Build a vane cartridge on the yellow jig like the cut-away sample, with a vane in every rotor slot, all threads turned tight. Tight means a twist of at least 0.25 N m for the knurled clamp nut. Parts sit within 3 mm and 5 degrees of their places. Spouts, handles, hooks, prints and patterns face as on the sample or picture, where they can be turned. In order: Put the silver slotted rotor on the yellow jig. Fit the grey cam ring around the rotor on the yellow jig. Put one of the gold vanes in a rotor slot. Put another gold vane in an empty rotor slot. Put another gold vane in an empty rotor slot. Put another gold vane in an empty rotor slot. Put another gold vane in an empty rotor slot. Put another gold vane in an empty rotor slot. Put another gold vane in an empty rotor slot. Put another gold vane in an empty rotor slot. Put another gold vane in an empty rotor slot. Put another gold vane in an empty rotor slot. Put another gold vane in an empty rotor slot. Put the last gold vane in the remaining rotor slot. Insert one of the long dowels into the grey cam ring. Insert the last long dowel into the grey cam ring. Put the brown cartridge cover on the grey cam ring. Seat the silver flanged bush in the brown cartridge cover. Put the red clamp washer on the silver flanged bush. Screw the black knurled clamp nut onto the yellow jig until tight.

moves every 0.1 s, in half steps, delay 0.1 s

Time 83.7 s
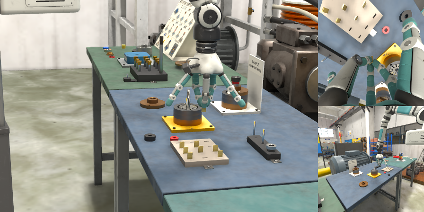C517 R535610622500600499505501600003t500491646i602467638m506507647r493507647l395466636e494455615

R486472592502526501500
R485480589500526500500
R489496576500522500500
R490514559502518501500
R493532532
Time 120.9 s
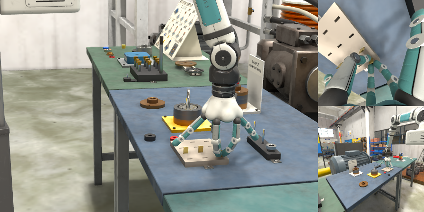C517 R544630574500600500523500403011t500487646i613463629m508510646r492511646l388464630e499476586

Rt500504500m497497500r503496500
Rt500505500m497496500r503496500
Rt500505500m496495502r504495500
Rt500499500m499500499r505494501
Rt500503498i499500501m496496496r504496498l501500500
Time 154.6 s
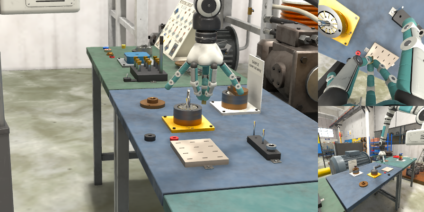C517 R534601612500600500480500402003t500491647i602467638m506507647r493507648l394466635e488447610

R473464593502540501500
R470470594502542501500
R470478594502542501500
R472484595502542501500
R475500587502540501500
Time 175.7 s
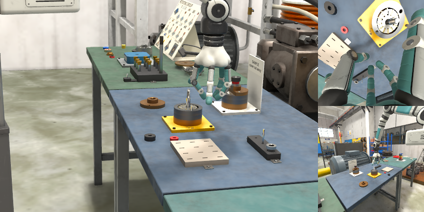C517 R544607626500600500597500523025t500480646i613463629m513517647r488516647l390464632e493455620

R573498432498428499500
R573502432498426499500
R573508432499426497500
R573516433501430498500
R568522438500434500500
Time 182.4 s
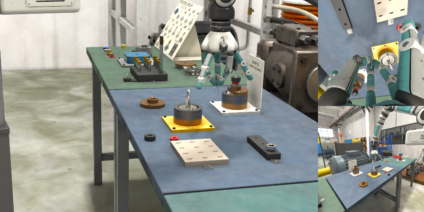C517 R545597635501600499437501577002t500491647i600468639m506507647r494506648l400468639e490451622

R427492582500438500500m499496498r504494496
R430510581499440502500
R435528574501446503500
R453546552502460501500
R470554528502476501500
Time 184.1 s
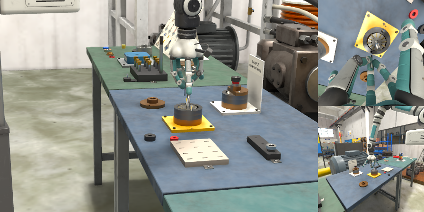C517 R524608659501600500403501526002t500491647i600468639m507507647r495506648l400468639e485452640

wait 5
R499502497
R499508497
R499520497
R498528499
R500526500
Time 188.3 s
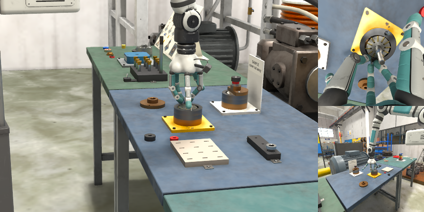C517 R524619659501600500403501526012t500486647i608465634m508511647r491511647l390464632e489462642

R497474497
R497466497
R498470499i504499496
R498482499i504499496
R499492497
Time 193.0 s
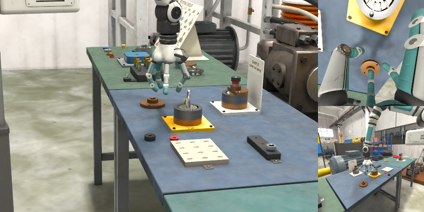C517 R509616682500600500407501537061t500461647i613463629m523531647r477531646l387463629e479459657

R467514551500508500500
R465518550500508500500
R468520549502508501500
R471522542502506501500
R477522533500504500500
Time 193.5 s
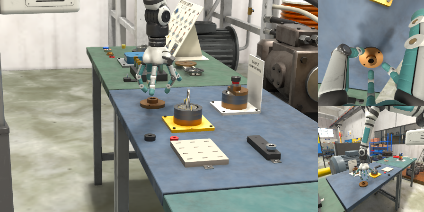C517 R500621697500600500410500544061t500461647i613463629m523531647r477531646l387463629e473464667

R485516520
R494510508502502501500
hold
hold
hold
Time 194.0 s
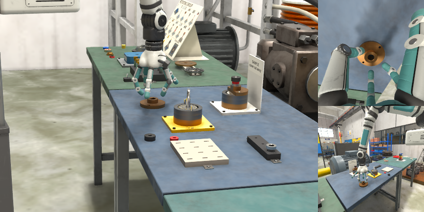C517 R498625701500600500411500546061t500461647i613463629m523531647r477531646l387463629e471469670

R499502497t500502500m499498500r501499500
R499510497t500505500m497496500r503496500
R499522497t500505500m497496500
R499530497t500505500m497496500r503496500
R499524497t500505500m497496500r503496500
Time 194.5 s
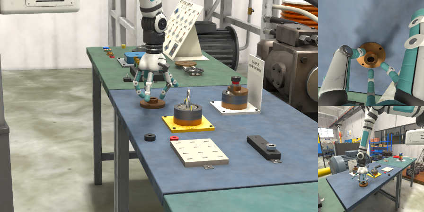C517 R498629701500600500411500545053t500466647i613463629m520528647r480528646l387463629e472471671

R500512500501500498500t500505500m497496500r503496500
R499504497t500505500m497496500r503496500
Rt500505500m497496500r503496500
Rt500505500m497496500r503496500
Rt500505500m497496500r503496500
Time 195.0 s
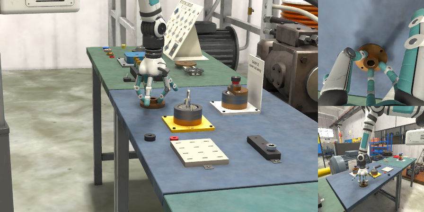C517 R498632701500600500411500545039t500473647i613463629m516522647r484523647l387463629e473474672

Rt500501500m499499500r501499500
Rt500510495i498501502m494492496r506492496l501500501
Rt500520488i494502505m489485490r511485490l504501504
Rt500526483m485480486r515480486l507502506
R499494497i494502505m486481487l507502506
R499488497t500524485i494502505r514481487l506502505
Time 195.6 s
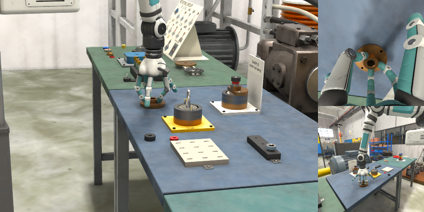C517 R498632701500600500411500546033t500477646i608465633m515520646r485521646l392465634e473474672

R498478499i494502505l506502505
R498470499i494502504l506502504
R499472497i494502504
R501476498i494502504
Ri493502504l504502503
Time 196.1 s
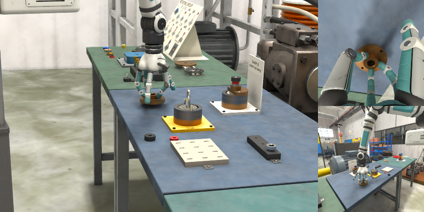C517 R498627701500600500411500545033t500477646i599468640m515520646r485521646l401468640e472471671

Ri494502504l506502503
hold
Rt500524486i497501502l502501501
R499492497i499500500m485482487l504501502
R499488497
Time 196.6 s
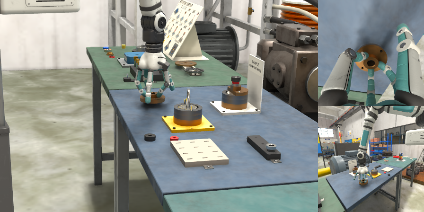C517 R498627701500600500411500545033t500477646i592470644m515520646r485521646l406470643e472470671

R501482494
R507466483500496500500i498501500l502501501
R515450471500492500500
R525440452500488500500
R532436436500484500500
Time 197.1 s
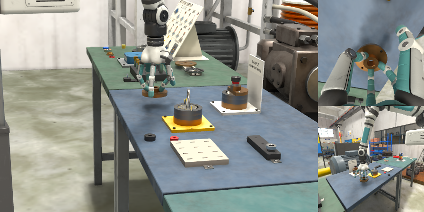C517 R500619697500600500409500542033t500477646i590471644m515520646r485521646l410471645e472464668

R537438425500480500500
R541442422500478500500
R541446420500478500500
R542450418500478500500
R544456414498478499500
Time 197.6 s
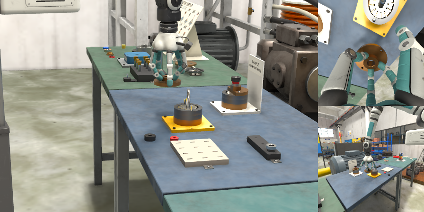C517 R511605677500600501403500523033t500477646i589471644m515520646r485521646l410471645e476450652

R546460415498478499500
R546466415500478500500
R543474416500478500500
R535492430498482499500
R524506449498486499500
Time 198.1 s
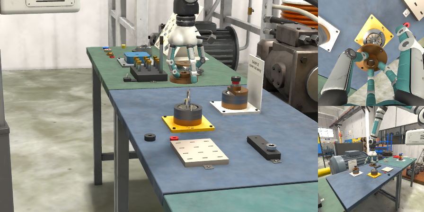C517 R524597654500600501400500503033t500477646i589471644m515520646r485521646l410471645e480444636

R514510473
R505506489500498500500
R499502497
hold
hold
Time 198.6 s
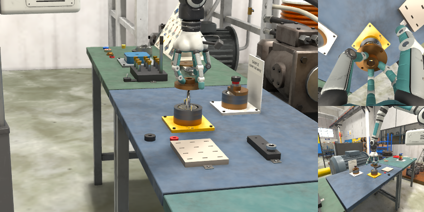C517 R526600649500600500400500498033t500477646i589471644m515520646r485521646l410471645e484446633

hold
R498498499
R498502499500498500500
R499510497
R499520497
R499530497
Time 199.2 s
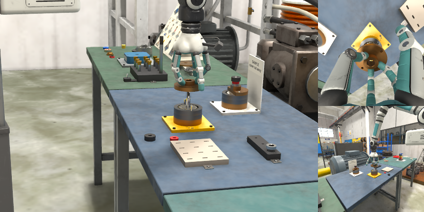C517 R526602649500600500400500497033t500477646i589471644m515520646r485521646l410471645e485448633

R499536497
R499536497
R498532499
R498526499t500523486i500500501r515481486
R499520497
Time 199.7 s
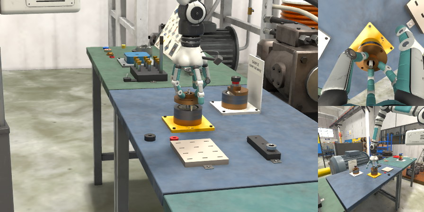C517 R526613649500600500400500497033t500477646i589471644m515520646r485521646l410471645e489456635

R499510497
R498504499
R498498499
hold
hold
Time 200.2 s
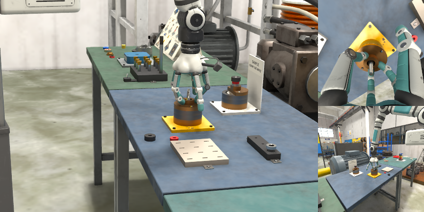C517 R526617649500600500400500497033t500476646i590471645m515520646r485521646l410471645e491459636

R499498497t500518491m488486491r511485491
Rt500506497m496495497r504495497
R499496497t500499500m501500500r500501500
hold
R499492497m500501500r500500499
R499482497t500500499r500500499
R498460499t500498499m501502499r499502499
R500442496t500494500i508498496m503504499r497504500l492497496
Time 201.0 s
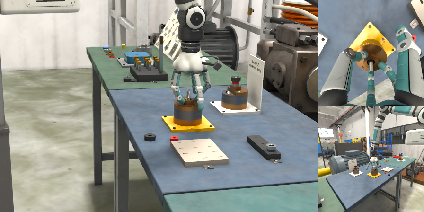C517 R526615649500600500400500497038t500474646i590471645m516522647r484523646l410471645e490458635

R509432484500502500500i513496492m503504500r497503501l487496492
R523436467500506500500i513496492l487496492
R544458443500510500500i512496491l488496491
R560484423500514500500i511496491l489496491
R568502414500516500500i509497493l491497493
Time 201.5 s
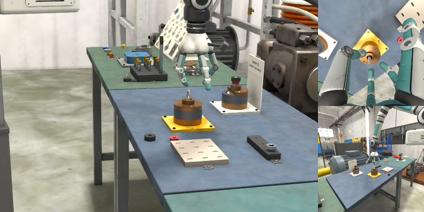C517 R532600642500600500400500501048t500469646i603467637m519526646r481526647l396467637e486447628

R569512412500516500500i506498495
R569520412500516500500
R568524414500516500500l499500499
R568528414498516499500
R565530415498514499500
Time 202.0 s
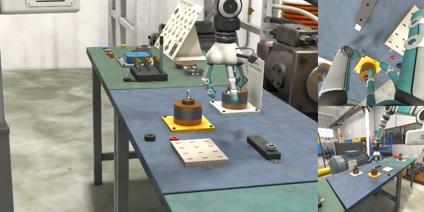C517 R551604619500600501401499517048t500468646i612464630m519526646r481526647l388464630e495457614

R565534417499514497500
R564536419499516497500
R563538421500516500500
R561540424500514500500
R550540435499512497500
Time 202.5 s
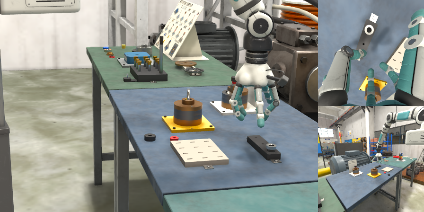C517 R569614596499600501405499531048t500468646i613464629m519526646r481526647l387464629e502475601

R538536449499510497500
R522524470
R509512489
R502504501
hold
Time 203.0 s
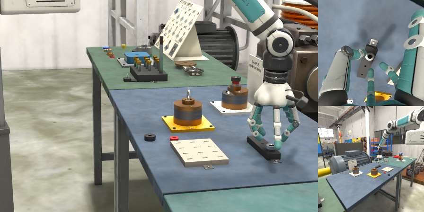C517 R579623585500600501407499537048t500468646i613464629m519526646r481526647l387464629e504491595

R497498501
hold
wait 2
R497496503
hold
hold
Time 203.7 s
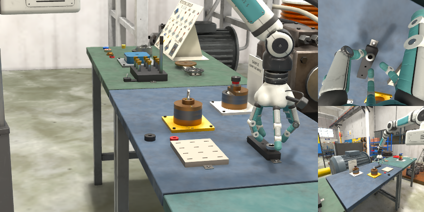C517 R579623585500600500407500537048t500468646i613464629m519526646r481526647l387464629e504491595

hold
R499502502t500503500m498498500r502497500
R500508500t500504500m497496500r503496500
R500518500t500504500r503496500
R498526499t500504500m497496500r503496500
R498522499t500504500m497496500r503496500
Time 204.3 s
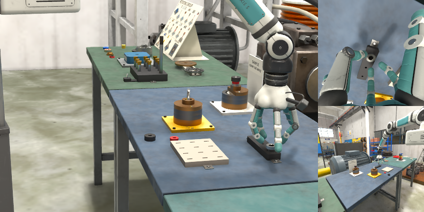C517 R579625585500600500407500537040t500472646i613464629m517523646r483523647l387464629e504494595

R498512499t500504500m497496500r503496500
Rt500504500m497496500r503495500
Rt500504500m497496500r503495500
R497498501t500504500m497496500r503495499
Rt500504500m497496500r504495499
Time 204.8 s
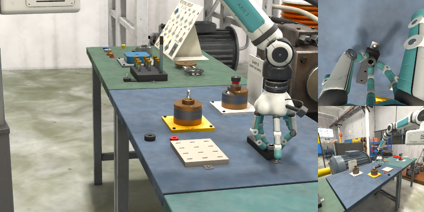C517 R579629585500600500407500537027t500478646i613464629m513518647r487517647l387464629e504497595

Rt500501500m500499500r501499499
Rt500504498i499500501m498497498r503496498l502500501
Rt500508495i495502504m495494495r505493495l506502505
Rt500511494i494502505m494492495r506491495l506502505
R498494499i494502505l506502505
